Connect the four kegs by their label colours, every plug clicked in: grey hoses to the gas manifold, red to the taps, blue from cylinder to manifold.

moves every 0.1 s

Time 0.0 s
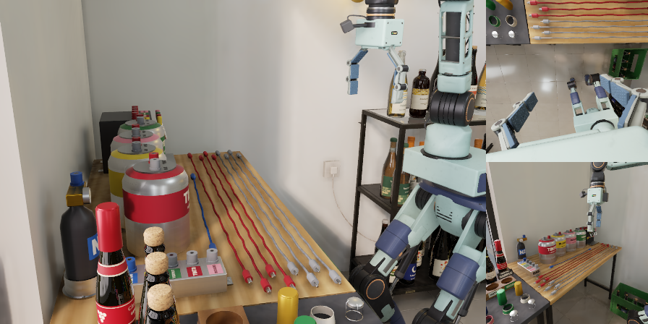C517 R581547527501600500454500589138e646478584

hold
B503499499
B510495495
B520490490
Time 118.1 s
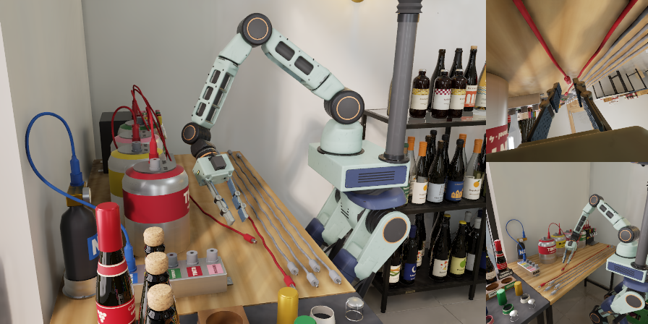C517 R498628537543562434584500555030e510510604

R510504483500499500497
R514506476500499500497
R514507476
R511510482
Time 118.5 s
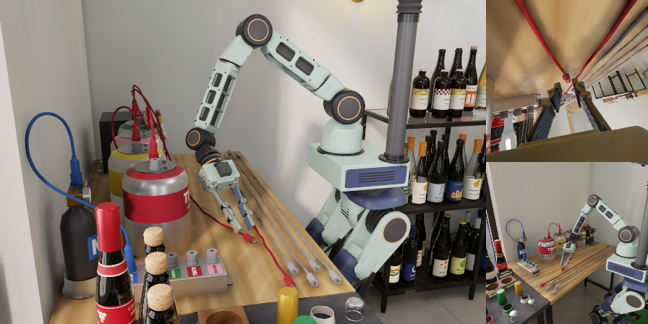C517 R503630528544562435583500556028e510511599

R507513489
R503512496
R500509499
R500505500
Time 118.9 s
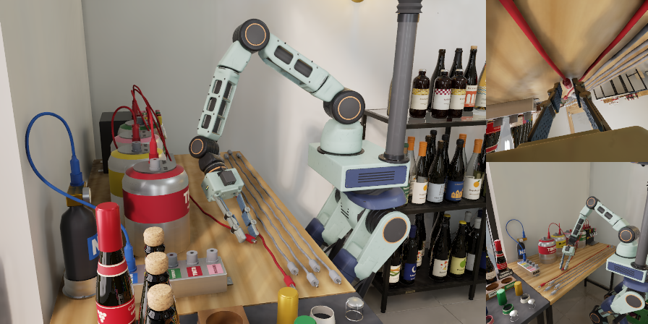C517 R505635526544562435583500556027e507515598

R500502500500500500500
R500502500500500500473
hold
hold
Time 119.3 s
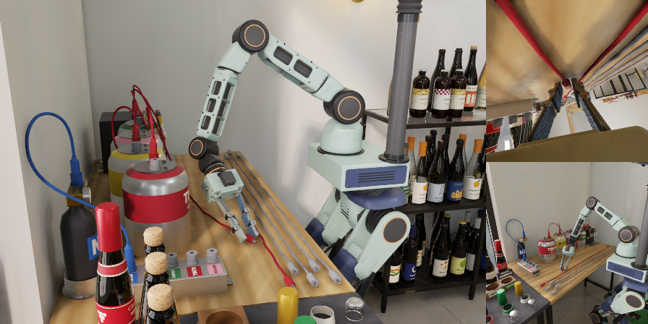C517 R506635526544561435583499556020e507515598

R498502499500500501500
hold
hold
hold
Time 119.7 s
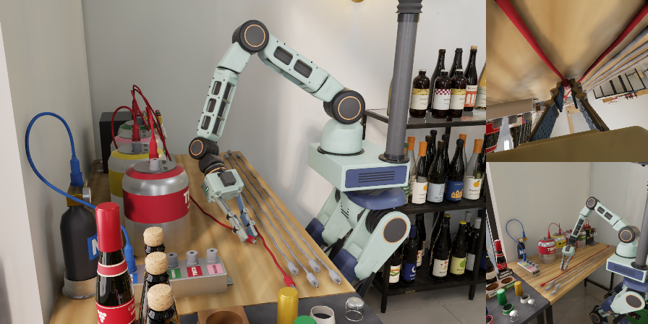C517 R506635526544561435583500556016e507515598

hold
R498496499
R498489500
R498478505501499501500
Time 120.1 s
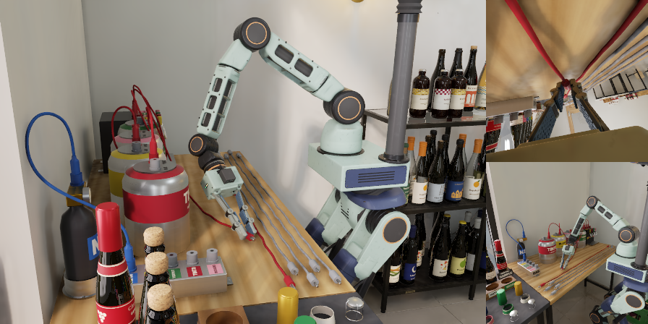C517 R505632526544562435583500556016e508513598

R495470512502498503500
R489468524503497506500
R483467537505495509500
R478468547506494511500
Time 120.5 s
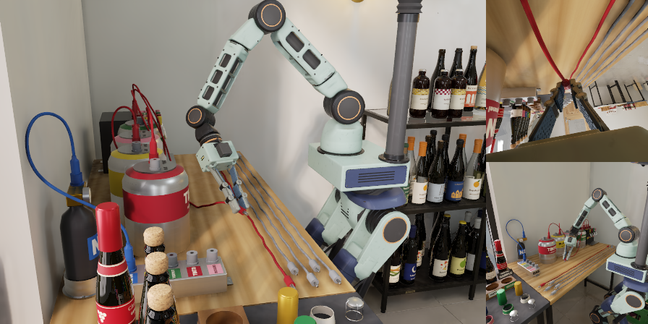C517 R500619536540569440580505559016e519501601

R476470551507493512500
R476471554508492513500
R475472555508492513500
R475472554508492513500
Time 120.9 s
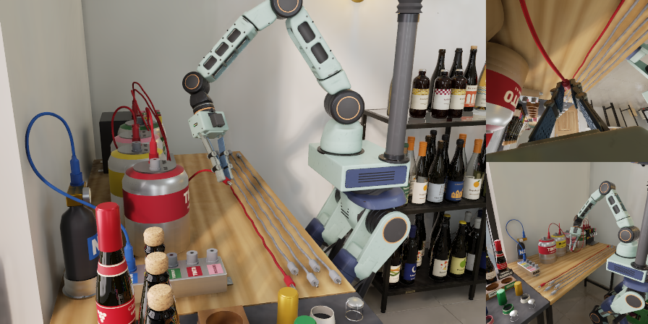C517 R488605562530583453570515570016e532490606

R476472554508493513500
R477471554508493514500
R477472554508493514500
R477473554508492513500
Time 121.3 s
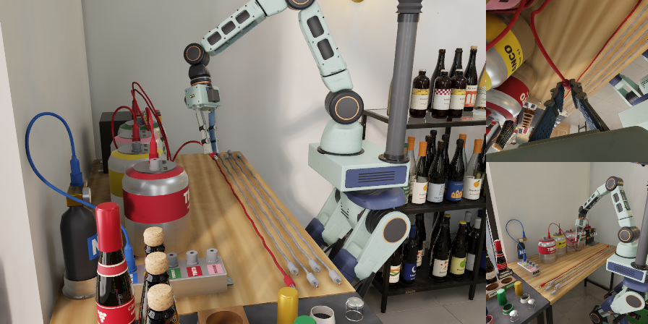C517 R478592586515593465558520579016e543484610

R478473552508493513500
R478473552508493513500
R478472554508493514500
R478473554508493514500
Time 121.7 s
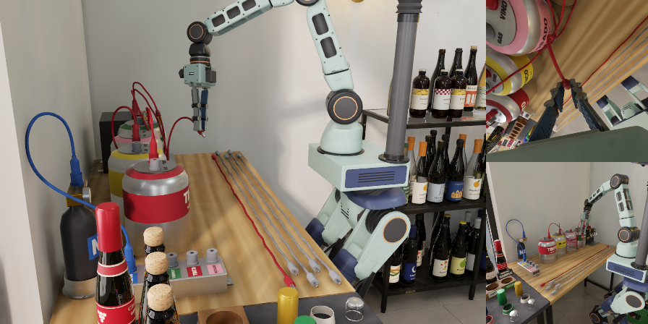C517 R468580609499597477545521587016e550481613

R479474553508493514500
R479474553508493514500
R479474554508493514500
R480475553508494514500
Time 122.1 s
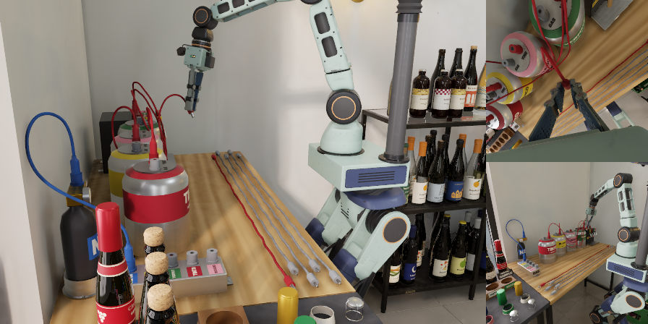C517 R459568633480597487531519593016e554480616

R479475552508494514500
R476479545508493514500
R471485536508493514500
R464492522508494514500
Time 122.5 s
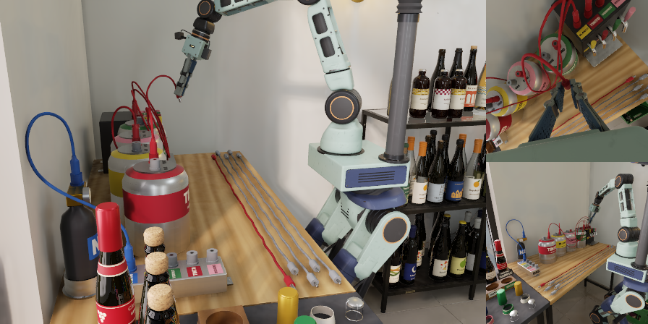C517 R447560651461592494517513598016e553480620

R458498509507494514500
R453502501507493514500
R451505498507493514500
R454507496507494513500
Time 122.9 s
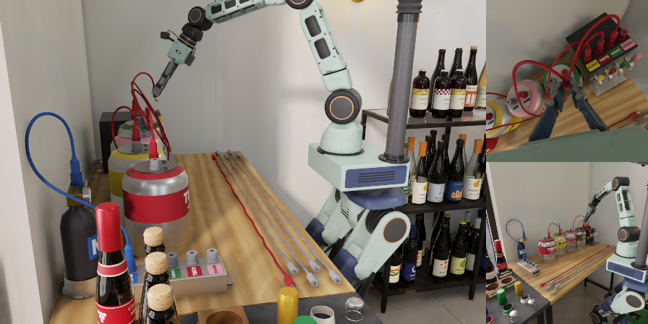C517 R426561652444583498504505600016e546483622

R461508496506495511500
R473509497503497508500
R483510498501498505500
R491509498
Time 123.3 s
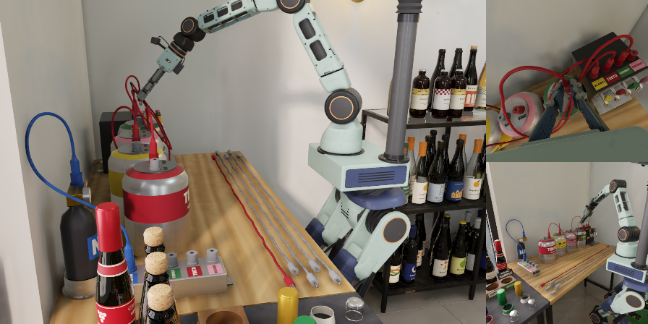C517 R416564652436577499500500600016e540486624

R496506498500500501500
R499503498
hold
hold
hold
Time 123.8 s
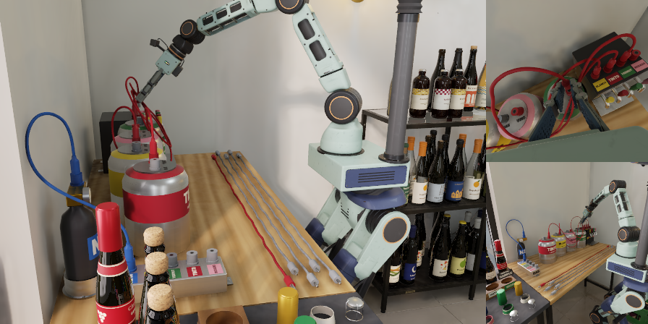C517 R415566651436577500499500600016e539487624

R500506499
R500512499
R500515499
R500515499
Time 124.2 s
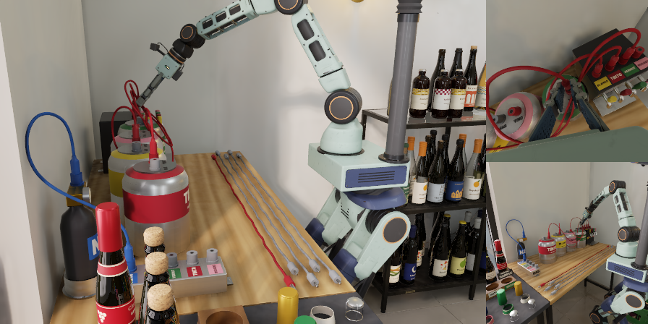C517 R415570651436576499499500600016e539488625

R500513499500500499500
R500511500
R500514500500500498500
R501522500500500496500
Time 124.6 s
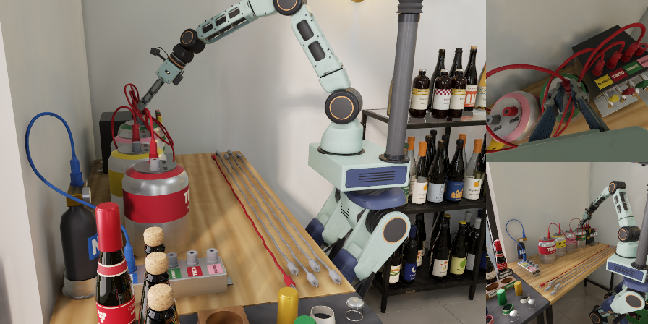C517 R415573651435576500499500600016e537488626

R501527499499500494500
R502530499499500493500
R502531499499500492500
hold
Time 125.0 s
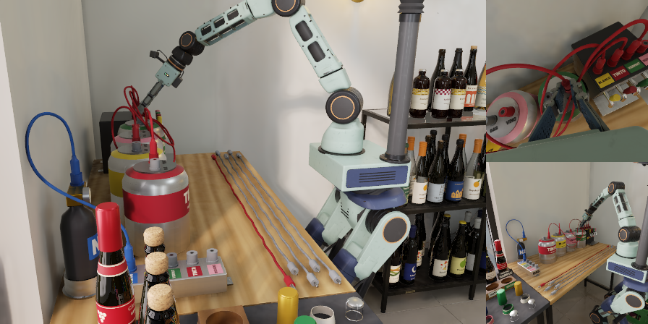C517 R415576651437577501500499600016e535489625

hold
R501514500499500497500
R500503500499500500514
R500501500499499500500
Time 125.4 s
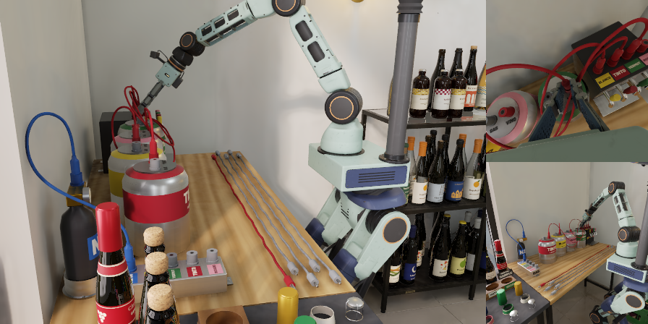C517 R415576651436577500500500600017e537489626

R499500500
hold
hold
R500500500
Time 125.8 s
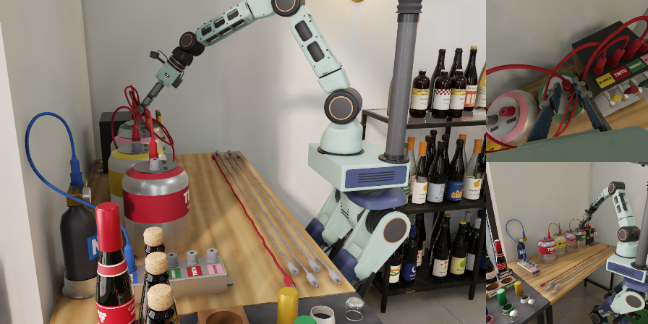C517 R415576650436577499499500600030e537489626

hold
hold
hold
R504498500
R509495500
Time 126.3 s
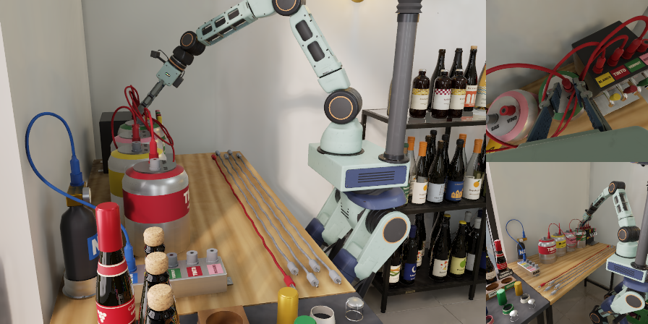C517 R416575651436577499499500600030e537488626

R518492500501500500500
R525490500503499499500
R531490501507497496500
R535492502511494493500
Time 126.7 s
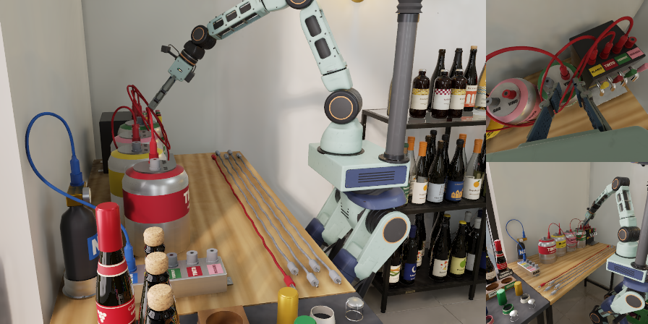C517 R428571651439579503496492600030e546484623

R537497502516490490500
R539500503521488489500
R541502503523487488500
R540502503522486488500
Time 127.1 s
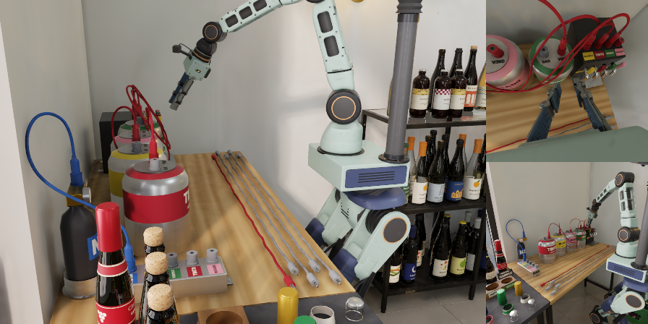C517 R446571652450584518475465590030e557479616

R538505506522485487500
R534509509522485487500
R527516514521484488500
R521522519520483488500
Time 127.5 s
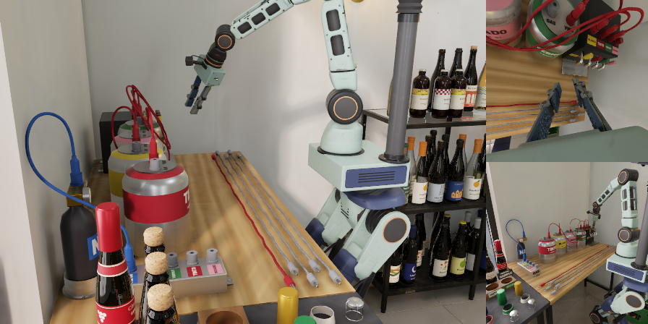C517 R458575656457584533450448569030e564477613

R516526523518483487500
R513528526517484486500
R513529527517484485500
R512529526516484485500
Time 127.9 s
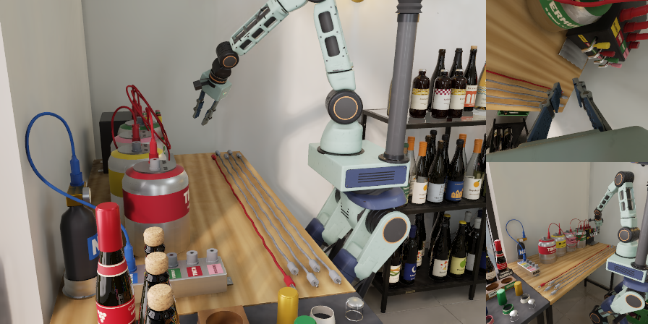C517 R465589669465581547422447534030e557479614

R512529526516484484500
R512530527516484483500
R512530527516485482500e470512503
R512529527516486482500
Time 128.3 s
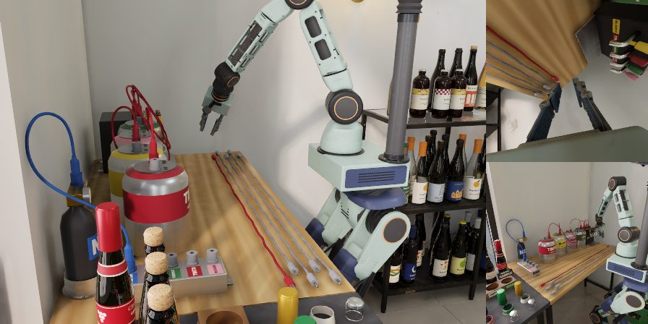C517 R471602681474577559406466502030e545483615

R512529527516487482500
R512530526516488481500
R509530522514491484500
R508532520512492488500
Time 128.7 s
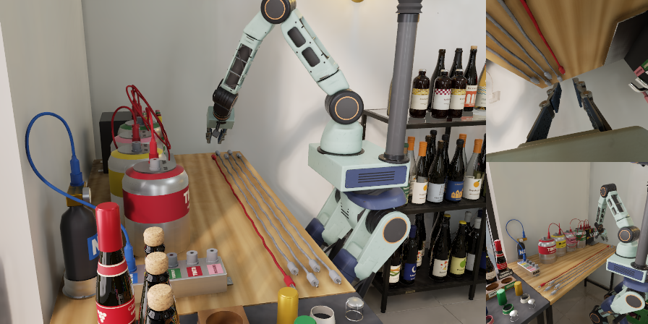C517 R475615692482568571402493481030e528493614

R505531515508495492500
R503529510504498496500
R500520505502499499500
R500513502
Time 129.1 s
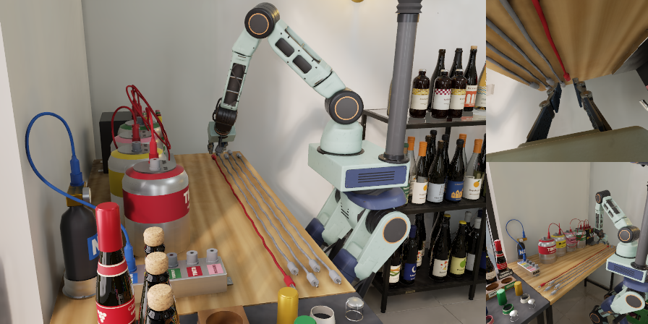C517 R476625696483564575403500477030e517503614

R500506501
hold
hold
hold
R497502508
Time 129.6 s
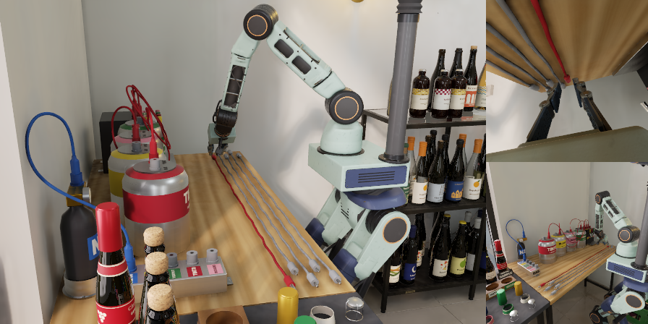C517 R476627696482564575403500477030e516504615

R495505517500500500497
R493508523
R492509523
R493511517
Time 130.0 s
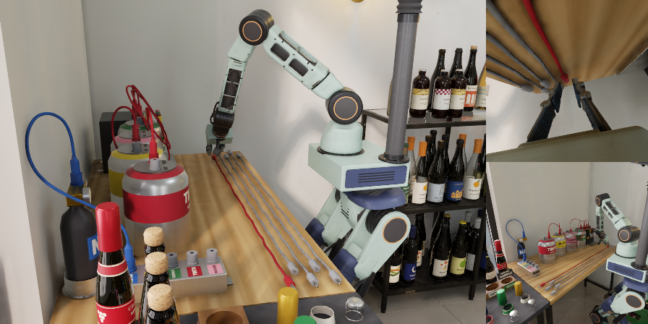C517 R474630704483564575403500477027e512509620

R495513509
R497512503
R498509500
hold
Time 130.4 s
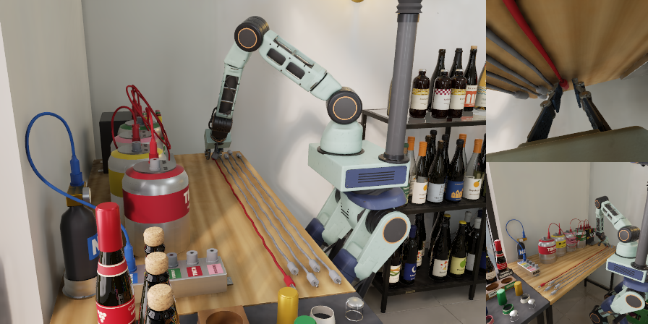C517 R472635707483564575403500478027e509513622

R499502499
R499502499499500500490
R499502499499500500490
R499502499499500500490
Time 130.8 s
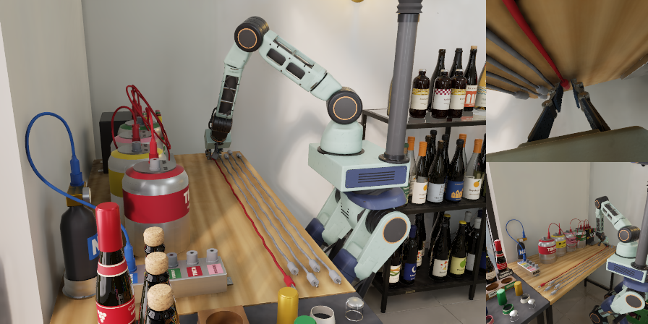C517 R472635707483564575402500478018e509513622

R499502499500500500491
R499502499500500500491
R499502499499499500491
hold
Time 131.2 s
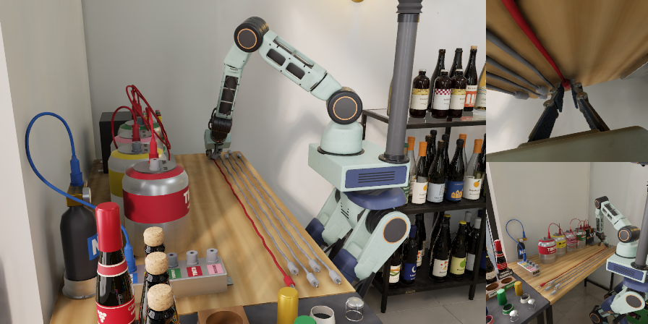C517 R472635707483564575403500478018e509513622

hold
hold
hold
hold
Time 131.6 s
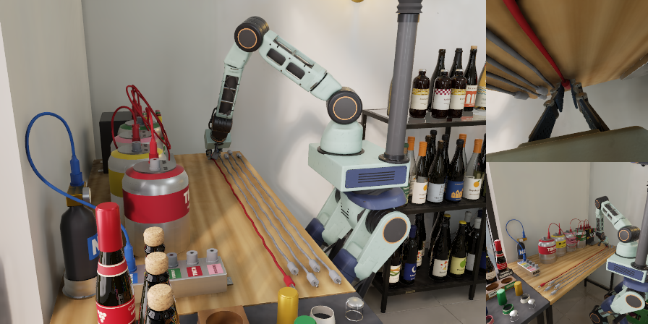C517 R472635707483564575403500477017e509513622

hold
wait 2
R499496499
R499488499
R497476498499502502500
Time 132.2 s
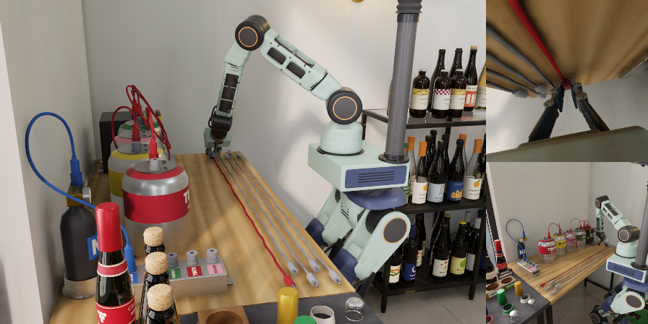C517 R471633707482565574403500477016e510511621

R495467496498504505500
R489461492497506510500
R484457488495509515500
R479457485494513517500
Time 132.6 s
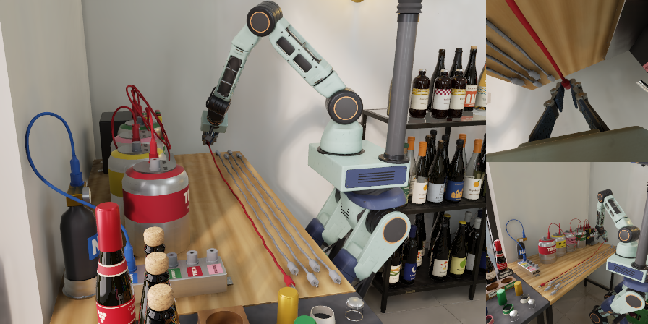C517 R467616704480566573402484487016e520500618

R476456483493515519500
R475456482493516520500
R475457483492517519500
R474455483491518519500
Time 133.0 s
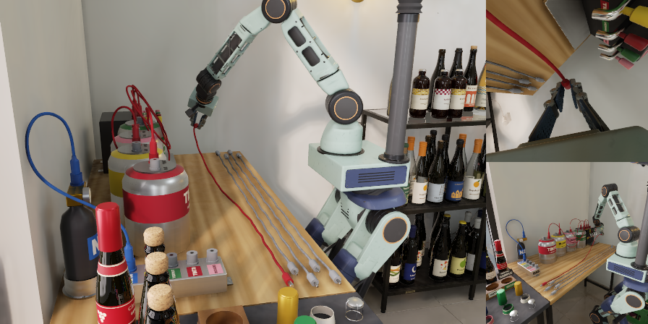C517 R456597696478568570411457513016e530492616

R475455484491518518500
R475455485490518517500
R475456486488519516500
R473459490486519516500
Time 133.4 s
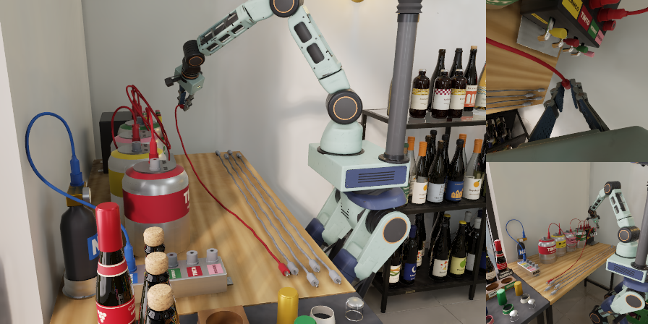C517 R445577689479573565433441544016e535489617

R470465495485518516500
R467477504485518516500
R464486511483518516500
R463493515482516517500
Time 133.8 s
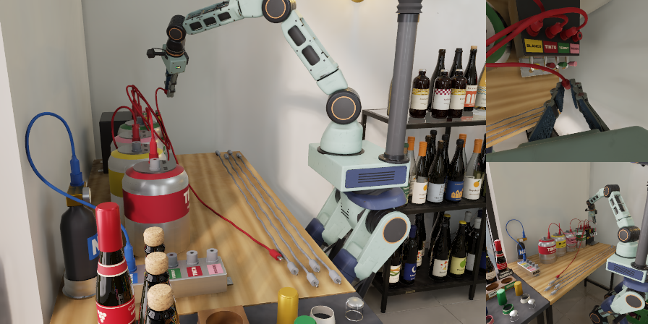C517 R431566689478582552464443574016e528494623

R462495519481515519500
R463497520481515520500
R464498521480514520500
R466499521480514521500
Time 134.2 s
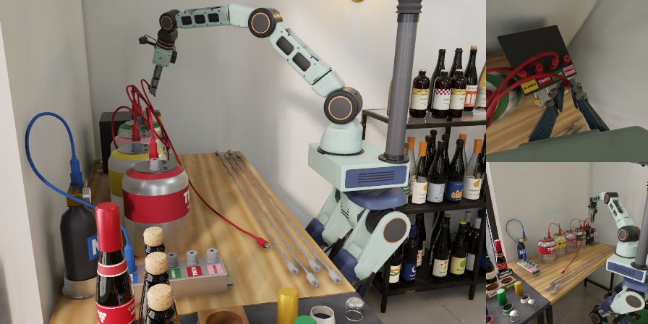C517 R414564697464587533497464593016e519506637

R468501521480514523500
R471503518483512522500
R474504516486510519500
R481508511490507513500
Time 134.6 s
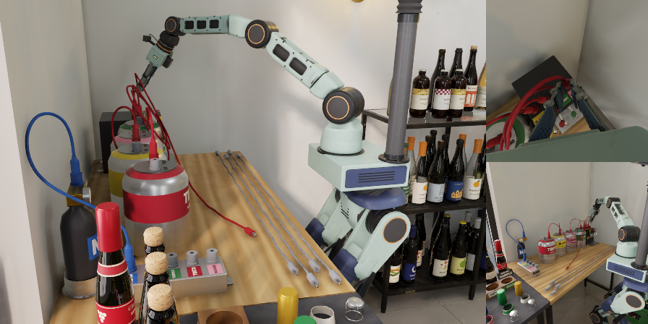C517 R401565705443580518522493597016e518515649

R488510507495504508500
R493508503498502504500
R497505500
R499503500
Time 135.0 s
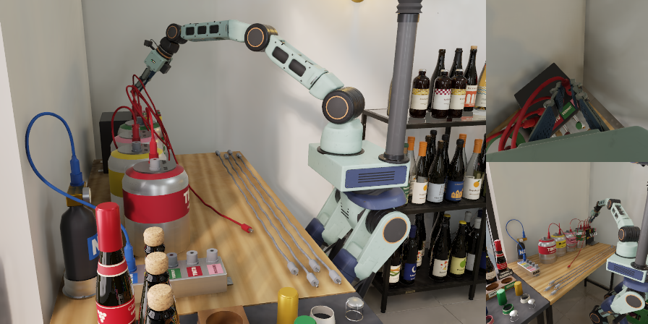C517 R398569706438577516526500597016e517517651

hold
hold
hold
R500505500
R500511500499500500500
